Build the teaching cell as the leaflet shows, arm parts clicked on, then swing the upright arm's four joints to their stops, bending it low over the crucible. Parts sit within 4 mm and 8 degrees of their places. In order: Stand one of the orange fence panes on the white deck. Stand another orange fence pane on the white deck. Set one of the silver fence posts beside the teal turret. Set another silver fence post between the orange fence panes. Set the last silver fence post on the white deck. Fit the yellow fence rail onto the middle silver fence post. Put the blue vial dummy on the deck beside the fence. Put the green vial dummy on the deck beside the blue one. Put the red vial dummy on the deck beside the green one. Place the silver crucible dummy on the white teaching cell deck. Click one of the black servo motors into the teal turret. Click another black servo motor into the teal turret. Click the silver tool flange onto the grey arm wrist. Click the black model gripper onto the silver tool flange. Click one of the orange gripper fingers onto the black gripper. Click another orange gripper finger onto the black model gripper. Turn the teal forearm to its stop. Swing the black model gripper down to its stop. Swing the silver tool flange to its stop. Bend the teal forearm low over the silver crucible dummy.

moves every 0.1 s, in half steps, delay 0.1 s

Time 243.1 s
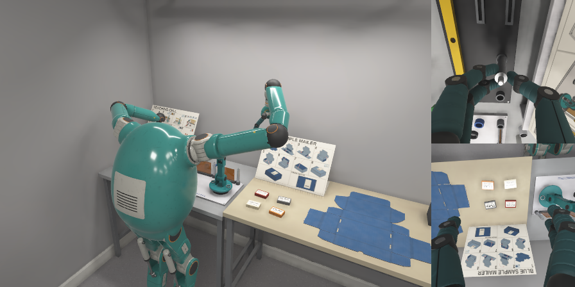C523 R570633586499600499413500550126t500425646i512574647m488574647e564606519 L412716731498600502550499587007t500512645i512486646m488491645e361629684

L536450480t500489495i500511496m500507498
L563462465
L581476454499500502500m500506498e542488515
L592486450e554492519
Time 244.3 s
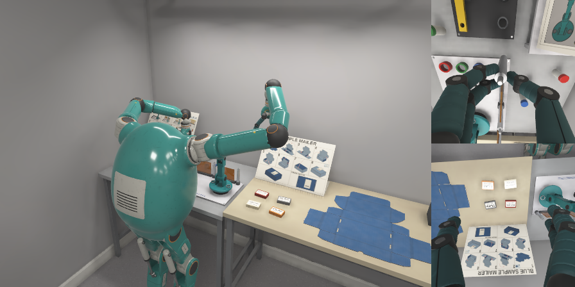C523 R570633586499600499413500550126t500425646i512574647m488574647e564606519 L461705705498600501550501587006t500512645i512486646m488492646e393628690

L535522481
L517528491
L505526496
L500516500
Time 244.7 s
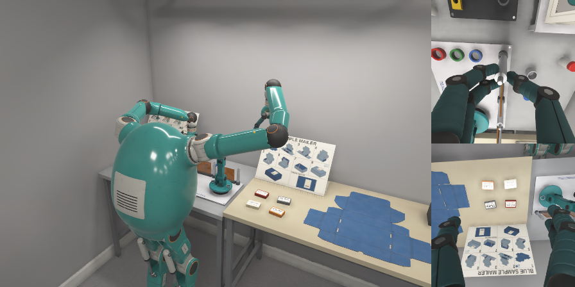C523 R570633586499600499413500550126t500425646i512574647m488574647e564606519 L467709701498600501550500587006t500512645i512486646m488492646e398630690

hold
hold
L503500500498500503500
L507500501495500506500
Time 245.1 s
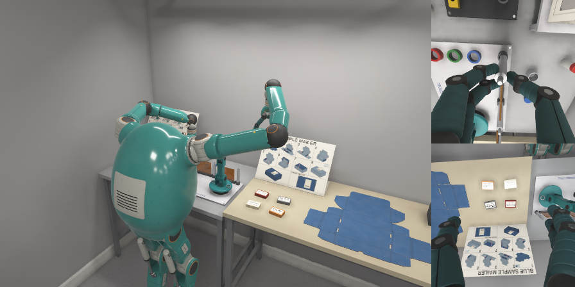C523 R570632586499600499413500550126t500425646i512574647m488574647e564606519 L467711701498600501550501587006t500512645i512486646m488492646e399631690

L507502501495500506500i500512495m500505498
L503506500
L500512500
L499514502
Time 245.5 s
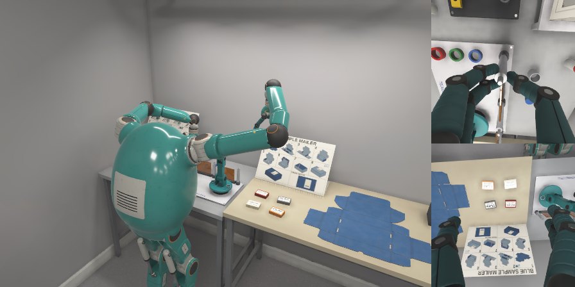C523 R570633586499600499413500550126t500425646i512574647m488574647e564606519 L468712701494600498550505587006t500512645i512486646m488492646e401633690

L500516500
L500516500
L500516500
L500516500
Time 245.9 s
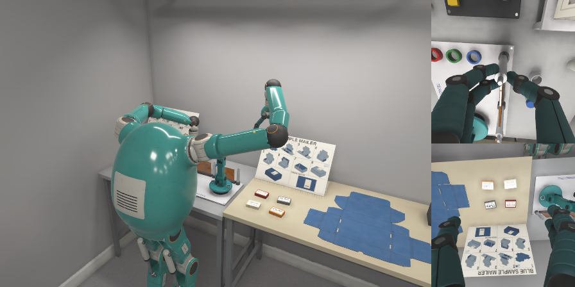C523 R570633586499600499413500550126t500425646i512574647m488574647e564606519 L468715701494600498550505587006t500512645i512486646m488492646e402635690

L500516500e506502499
L500516500
hold
hold
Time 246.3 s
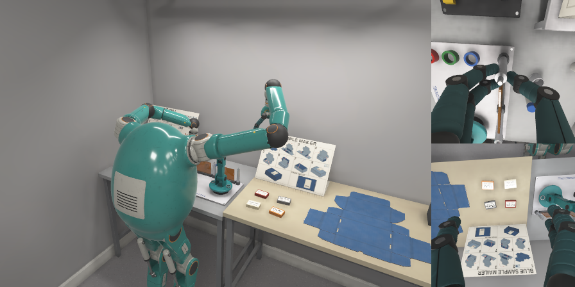C523 R570632586499600499413500550126t500425646i512574647m488574647e564606519 L468719701494600498550505587006t500512645i512486646m488492646e403635690

L500500500
hold
Lt500492497i500509496m500503499
Lt500497499i500503499m500501500
L500498500t500501500i500499500m500499500
L500496500t500502500i500498500m500498500
L500492500t500503500i500497500m500497500
L500476500t500504500i500496500m500495500
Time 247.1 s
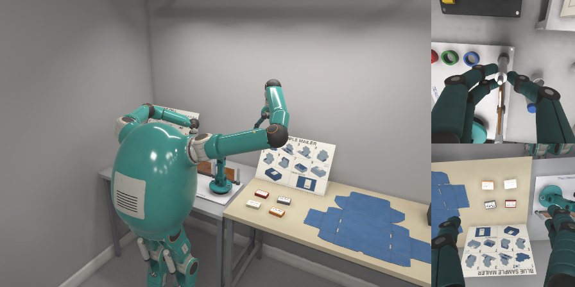C523 R570633586499600499413500550126t500425646i512574647m488574647e564606519 L468719701494600498550505587010t500514645i512484647m488491646e403635690

L500460500t500513500i500488500m500484500
L494446501t500519500i500482500m500477500
L483442502i500486500
L451460508501500498500m500488500
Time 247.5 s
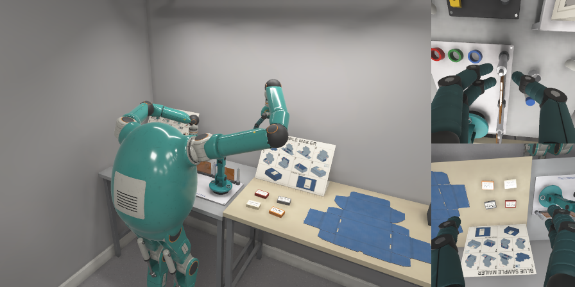C523 R570633586499600499413500550126t500425646i512574647m488574647e564606519 L467709701495600498550504587039t500529645i512471647m488474646e399629690

L417486512t500504500
L399508516501500498500
L399518516
L399524516
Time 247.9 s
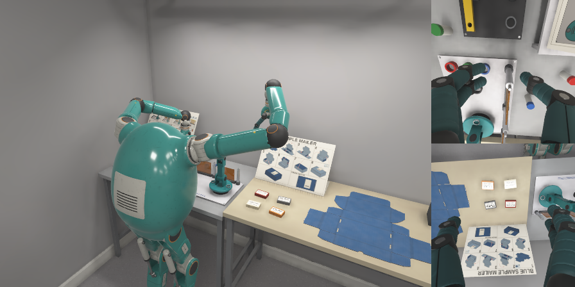C523 R570633586499600499413500550126t500425646i512574647m488574647e564606519 L453706703496600499550503587052t500535645i512466647m488467646e385627690

L399524516501500498500e416492481
L399524516
L399524513
L401524514503500500500
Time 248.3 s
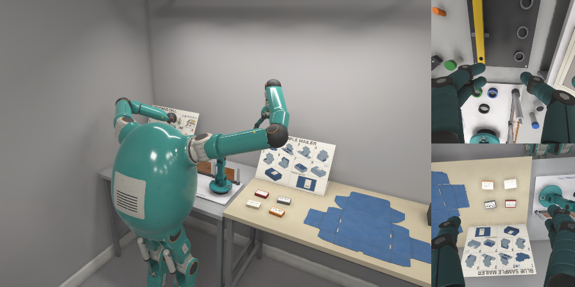C523 R570632586499600499413500550126t500425646i512574647m488574647e564606519 L428712707497600500550502587052t500535645i512466647m488467646e362626684

L401524517
L399524516
L401526514501500498500
L412528513
